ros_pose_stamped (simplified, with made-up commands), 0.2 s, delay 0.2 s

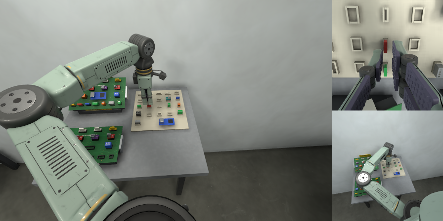R 752 -76 65, 0 0 -100, -98 21 0, 13. Base. Camera 234 -21 528, 67 -18 -72, -26 -96 0
pose: {position: {x: 0.7521, y: -0.0757, z: 0.0649}, orientation: {x: 0.629, y: -0.777, z: -0.003, w: 0.000}}
gripper: {position: 0.0130}
base: {forward: 0.0000, left: 0.0000, turn_left: 0.000}

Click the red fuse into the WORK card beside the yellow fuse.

pose: {position: {x: 0.7549, y: -0.0809, z: 0.0571}, orientation: {x: 0.629, y: -0.777, z: 0.001, w: -0.002}}
base: {forward: -0.0001, left: 0.0002, turn_left: 0.000}
